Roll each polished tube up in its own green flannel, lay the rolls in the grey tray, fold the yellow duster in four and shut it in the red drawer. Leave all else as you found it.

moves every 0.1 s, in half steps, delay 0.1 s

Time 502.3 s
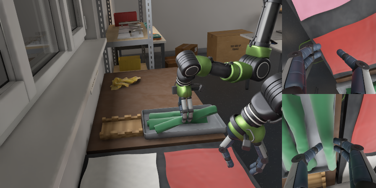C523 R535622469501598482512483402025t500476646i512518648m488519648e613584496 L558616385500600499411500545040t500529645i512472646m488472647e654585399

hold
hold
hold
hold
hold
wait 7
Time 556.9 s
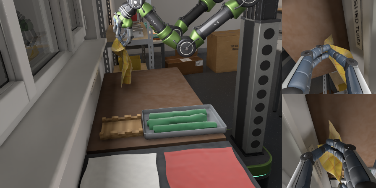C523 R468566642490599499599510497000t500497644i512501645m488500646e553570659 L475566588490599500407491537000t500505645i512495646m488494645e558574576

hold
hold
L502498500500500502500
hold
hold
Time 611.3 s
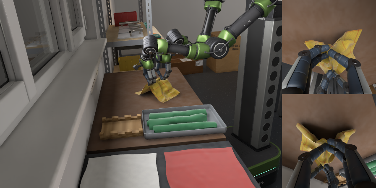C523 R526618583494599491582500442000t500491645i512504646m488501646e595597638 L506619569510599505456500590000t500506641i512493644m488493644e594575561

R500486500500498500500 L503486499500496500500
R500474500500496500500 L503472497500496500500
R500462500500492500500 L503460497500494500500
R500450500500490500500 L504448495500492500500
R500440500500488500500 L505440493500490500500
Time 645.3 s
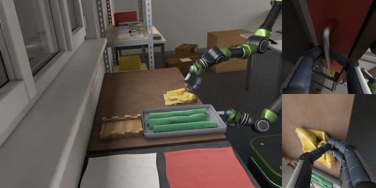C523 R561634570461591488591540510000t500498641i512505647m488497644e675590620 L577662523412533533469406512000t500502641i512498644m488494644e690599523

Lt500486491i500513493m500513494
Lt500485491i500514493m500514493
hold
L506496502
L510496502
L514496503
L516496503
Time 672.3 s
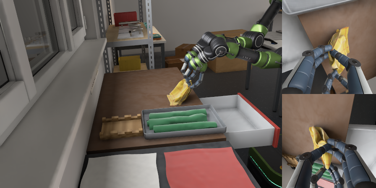C523 R559616568474596488595528511000t500498641i512504647m488497644e666582616 L559616543476597508408475530000t500510644i512499645m488498647e672589535

R521434477 L523434477
R523432477 L527432475
R529436475 L531436475500500502500
R537450476 L537448476
R543464476 L545464476
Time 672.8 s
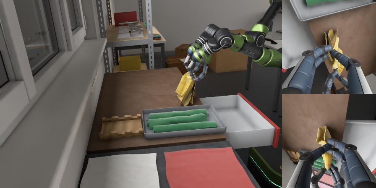C523 R563605563473596488595528511000t500498641i512504647m488497644e667581613 L563605539475597508408474530000t500510644i512499645m488498647e673590533

R551478476 L553480474
R557490474 L559492476
R561500477 L563500477
R561508477 L563506479
R555518480500502502500 L557516480
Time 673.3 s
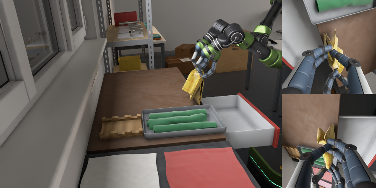C523 R573602558473596488595528511000t500498641i512504647m488497644e672585612 L573602534475596509408473530000t500510644i512499645m488498647e680595531

R545528484 L547526484
R533542487500500504500 L533542487500500502500
R520554493500500504500 L520554491500500504500
R512564495500500504500 L512564495
R508572496500500506500 L506570496500500506500
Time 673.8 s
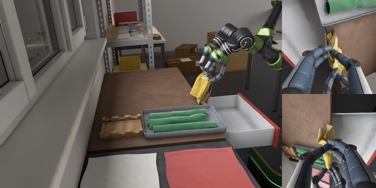C523 R580610555471595488595530510000t500498641i512504647m488497644e678589613 L581610530474596509409472530000t500510644i512499645m488498647e689599531

R504574498500500506500 L504574498500500506500
R504574498500500506500 L504574498500500506500
R504568500500500506500 L504568498500500506500
R502560500 L504560498500500506500
R502548500500500504500 L502548500
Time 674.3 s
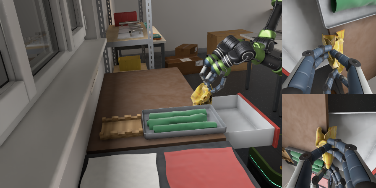C523 R580623554468594488594533510000t500498641i512504647m488497644e682592615 L581623530471595509410469530000t500510644i512499645m488498647e695602532

R502534500 L502534500500500504500
R502518500
R502508502498500502500
R502502502 L502502502
hold
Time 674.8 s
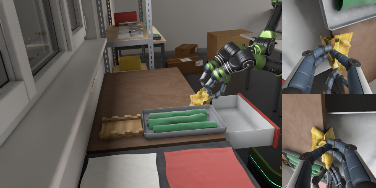C523 R580629554467594488593534510000t500498641i512504647m488497644e683593615 L581629529469595509410468530000t500510644i512499645m488498647e697603532

hold
hold
hold
hold
hold
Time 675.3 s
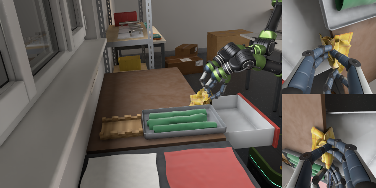C523 R580629554467593488593535510000t500498641i512504647m488497644e683593615 L581629530469595509410468530000t500510644i512499645m488498647e697603532

hold
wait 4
R502500502 L502500502
R504504502 L504504502
R504512502 L504512502
R506518500502500500500 L506518502
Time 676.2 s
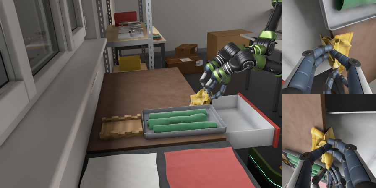C523 R580629554467593488593535510000t500498641i512504647m488497644e683593616 L581629530469595509410468530000t500510644i512499645m488498647e698603532

R510524500 L508524502
R514526501 L514526501
R520528503500498498500 L520526501
R526526503 L526524501
R532524503 L532524503
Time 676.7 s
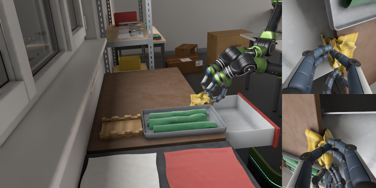C523 R583635554467594488593534511000t500498641i512504647m488497644e685594616 L584635530469595509410468530000t500510644i512499645m488498647e701604532

R534522501500500500500 L534522503
R536522504 L536522504
R536522504 L536522504
R536522504 L538522504500500498500
R538524504500500498500 L536524504
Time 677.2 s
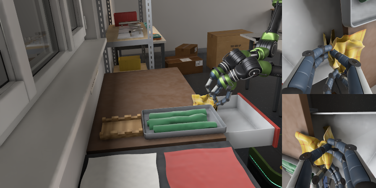C523 R590640555467594488593534511000t500498641i512504647m488497644e690597619 L591640530469595509410468530000t500510644i512499645m488498647e708606533

R536524504500500496500 L536524504500500496500
R536524504 L534526501500500496500
R534526503500500494500 L534524501500500494500
R534526503 L534526501500500494500
R534526503500500494500 L534524503500500494500
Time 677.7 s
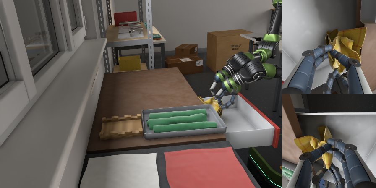C523 R596644555470595488594531511000t500498641i512504647m488497644e694599620 L596644530472596509409470530000t500510644i512499645m488498647e713607534

R534526503500500494500 L534526503500500494500
R532526501500500494500 L534526503500500494500
R532526501500500494500 L532526503500500494500
R530526501500500494500 L530526503500500494500
R528526503500500494500 L528526503500500494500
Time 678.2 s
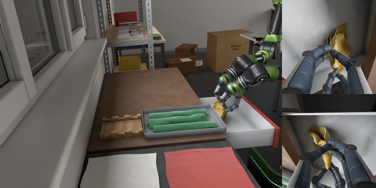C523 R602650555474596489595528511000t500498641i512504647m488497644e697601622 L603650531476597509408474530000t500510644i512499645m488498647e718608535

R526524503500500492500 L526524501498500492500
R524524503500500492500 L524524501498500492500
R522524503500500492500 L522524503500502492500
R522526501500500492500 L522524503500500492500
R522524501498500492500 L522524503500500492500
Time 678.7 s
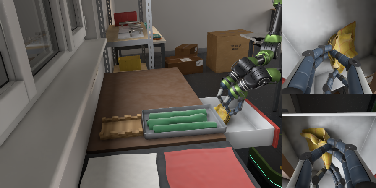C523 R606655555478597489597523511000t500498641i512504647m488497644e698601623 L607655531481598509407479531000t500510644i512499645m488498647e720608535

R522524501498500492500 L522524503500500492500
R520522503 L522522503
R518520503500500494500 L518520503500500494500
R516516503 L514514501
R512510501500500496500 L510510500500500496500
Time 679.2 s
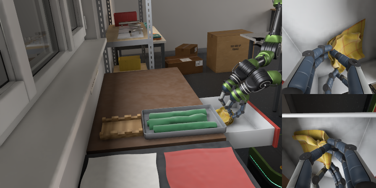C523 R610659555483598489598519511000t500498641i512504647m488497644e699602623 L611659531485598509406483530000t500510644i512499645m488498647e721608535

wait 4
L502498502
hold
R502500502
L502500502
R502504502 L504504502
R504508502500500498500 L504508502
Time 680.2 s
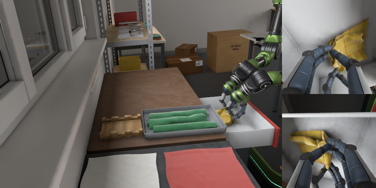C523 R611661555484598489598517511000t500498641i512504647m488497644e699602623 L612661531486599510406484530000t500510644i512499645m488498647e721608535

R504510502 L504510500
R504512502 L506514500498500498500
R504514502500500498500 L506514500
R506514502 L506514502
R506512502 L504512502
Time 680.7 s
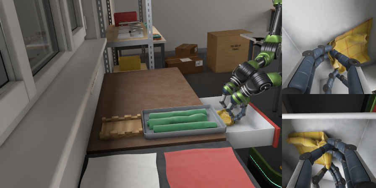C523 R611663556485598489598516511000t500498641i512504647m488497644e699602623 L612663531487599509406485531000t500510644i512499645m488498647e721608536

R504510500 L504508500
L504506500
R502502500
L502500502
hold
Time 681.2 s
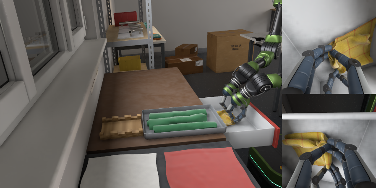C523 R612664555485598489598516511000t500498641i512504647m488497644e699602623 L613665531487599509406485531000t500510644i512499645m488498647e722608536

hold
Rt500517490i500482489m500487491 Lt500475486i500515491m500520488
Rt500503498i500495495m500501498 Lt500489494i500502497m500505495
Rt500486503i500511499m500516501 Lt500506500i500486501m500488499
Rt500480504i500516500m500517502 Lt500512501i500482502m500482500
Rt500479505i500517502m500519503 Lt500515502i500480502m500482500
Rt500488502i500510501m500514502 Lt500510501i500487501m500488500
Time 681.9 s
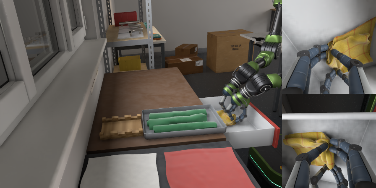C523 R612664555485598489598516511017t500481645i512517646m488513646e699602623 L613664531487599509406485531019t500519645i512484646m488483646e722608536

Rt500496501m500508501 Lt500503500i500495500m500496500
hold
Rt500501500 Lt500499500
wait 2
R502496502 L502496500
R502494502 L502494500
R502488504 L502488500
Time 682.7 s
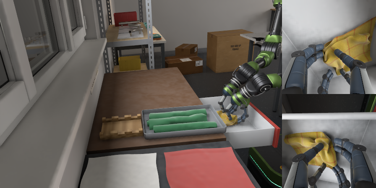C523 R612664555485598489598516511026t500478646i512521646m488521647e699602623 L613664531487599509406485531027t500522645i512478646m488479646e722608536

R502482504 L502482500
R502476504 L502476498
R502472504 L500472498
R500468504 L500468496
R498466506 L498466494
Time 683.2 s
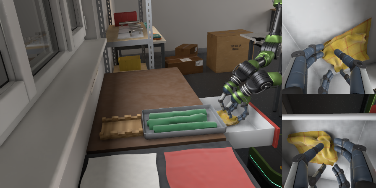C523 R612660556485598489598516511026t500478646i512521646m488521647e700602624 L613660530487599509406485531026t500522645i512478646m488479646e722608536

R492460508 L494460492
R488454507 L488454489
R482446507 L483446485
R478440507 L479440483
R476442509 L477442483
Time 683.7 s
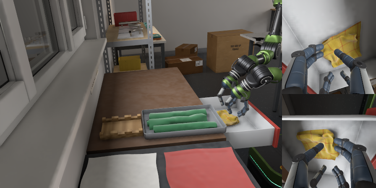C523 R609651557485598489598516511026t500478646i512521646m488521647e698602624 L610652528487599509406485531026t500522645i512478646m488479646e719608535

R478446509 L479446483
R484458507 L483456487
R488468505 L488468491
R494480504 L494480496
hold
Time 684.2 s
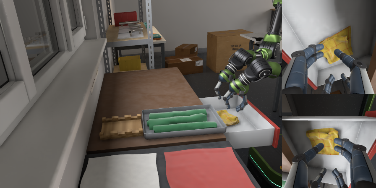C523 R605644558485598489598516511026t500478646i512521646m488521647e696601623 L607644525487599509406485531026t500522645i512478646m488479646e714607533

hold
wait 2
R502494510500504498500 L510494504t500492500i500508500m500508500
R505488520502508498500 L522488511500500502500t500498500i500502500m500502500
R506476538504514496500 L543480520500502506500t500488496i500509497m500509497
R512466555506520494500 L563474527500502508500t500496500i500505500m500505500
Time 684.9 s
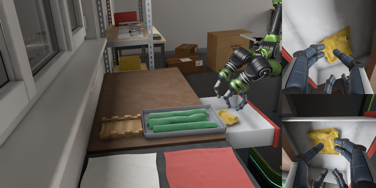C523 R606642561486599490599515508026t500478646i512521646m488521647e696601623 L609642526486599509406484531017t500517645i512483646m488483646e716607534

R513456571506526492500 L585468534499502512500i500503501m500503501
R516450585508532490500 L600464538499502512500t500500502i500501501m500502501
R518454593508536490500 L613470537498502510500t500499500i500501500
R520460597508538492500t500501500 L619478531498502508500t500487494i500510496m500510496
R524472595504538492500i500499500m500499500 L623490523498502504500t500499500i500503500m500502500
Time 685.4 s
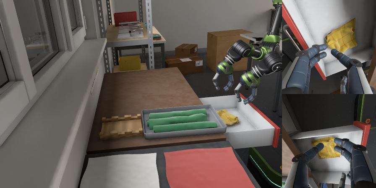C523 R608634574490599497599510491026t500478646i512521646m488521647e697602627 L625637532480598508408478532009t500513645i512487646m488488646e737608538

R526484595502538494500 L623500515500502500500t500495499i500504499m500504499
R528494595500538494500 L622508511t500506503i500497502m500497502
R530500593500540494500 L616516507500500496500t500497499i500502499m500503499
R530502593500540494500 L600526506498500496500t500504502i500498501m500497501
R530502593500540494500 L580536503m500498501
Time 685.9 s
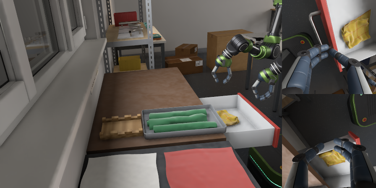C523 R613632592493600499594506466024t500479646i512520646m488520647e702605633 L648638534479598508408478533000t500509644i512491645m488492645e760603544

R530504593500540496500 L554548504
R528504593500540496500 L534560501i500499501
R530504593500538496500 L520566501
R530502593500538496500 L512570501
R530504593500540496500 L510572500
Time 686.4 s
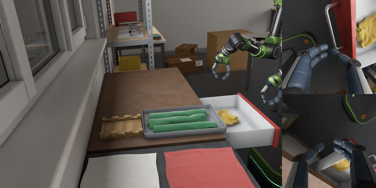C523 R618633611496600500582503442024t500479646i512520646m488520647e707607639 L657648535481598507408479533006t500512646i512489647m488489647e768599547

R530502591498540496500 L508572500
R528504585498536496500 L508566500
R525502577500532496500 L506558500
R521502561500524496500 L506544500
R514500543500518498500 L504532500
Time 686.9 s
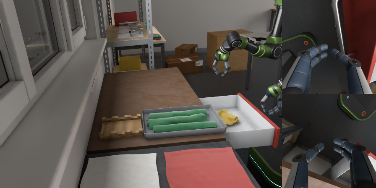C523 R624634627499600499565500424024t500479646i512520646m488520647e712607643 L658661535481598507408479533006t500512646i512489647m488489647e768599548

R509500524
hold
hold
hold
L502500500
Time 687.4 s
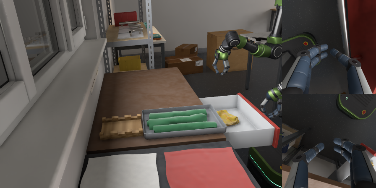C523 R625634631500600499561500421024t500479646i512520646m488520647e712608643 L658664535481598507408479533006t500512646i512489647m488489647e768599548

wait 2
L498500502
L496500502
L490500500
L486500499500500502500
L482500499
L478500499502500504500
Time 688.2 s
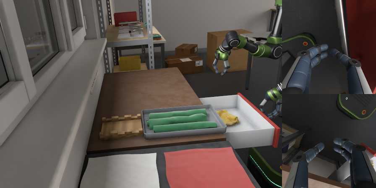C523 R625634631500600500561500421024t500479646i512520646m488520647e712608643 L657665535480598507408479533006t500512646i512489647m488489647e766600547

L472500499502500506500
L468500499502498506500
L464500496502498508500
L460500496502500508500t500503501
L456500496504500510500
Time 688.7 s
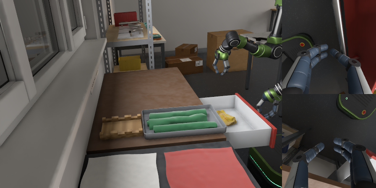C523 R625634631500600499561500421024t500479646i512520646m488520647e712608643 L651665535477597508409475533004t500510645i512489647m488489647e762602545

L450500496505500512500
L446500496505500514500t500504501
L440498495505500516500
L438498497505500516500
L434498497505498516500
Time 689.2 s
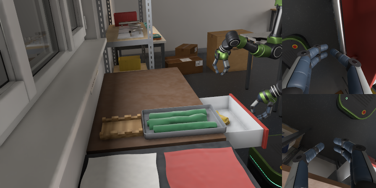C523 R625634631500600499561500421024t500479646i512520646m488520647e712608643 L641665534469594511411467532006t500512645i512489647m488489647e756604544

L434500497507498516500
L432500497507500518500
L434500497507500518500
L432500495505500518500
L432500495505500518500
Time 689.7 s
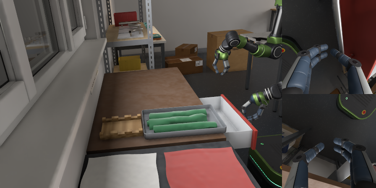C523 R625634631500600499561500421024t500479646i512520646m488520647e712608643 L628665534458589516416455530006t500512645i512489647m488489647e747606542

L432500495505500518500
L432500497505500518500
L432500497507498518500
L432500497507498518500
L434498495507498518500
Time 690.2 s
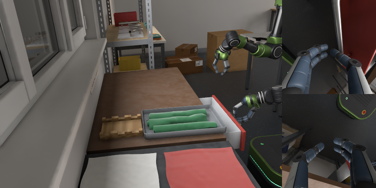C523 R625634631500600500561500421024t500479646i512520646m488520647e712608643 L614665533448583519422444528006t500512645i512489647m488489647e737608539

L436498495505500516500
L440500495505500514500
L444500498503500512500
L450500498503500512500
L456498498504500510500
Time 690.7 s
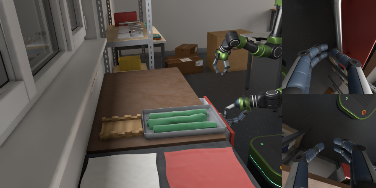C523 R625634631500600500561500421024t500479646i512520646m488520647e713608643 L602665533440577522428436526006t500512645i512489647m488489647e728608536

L460498498504500508500
L464498498502500506500
L468498499502500506500
L472498499
L478498499
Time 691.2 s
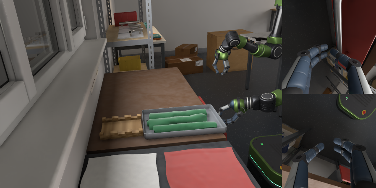C523 R625634631500600500561500421024t500479646i512520646m488520647e713608643 L594665532436573523431432525006t500512645i512489647m488489647e721608535

L484498499
L488498499
hold
hold
hold
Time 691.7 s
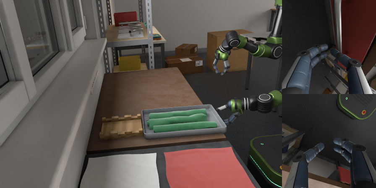C523 R625634631500600500561500421024t500479646i512520646m488520647e713608643 L591665532435572523432431525006t500512645i512489647m488489647e719608534

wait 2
L496500500
L494500500
L492500500t500502501
L490498500
L490498500
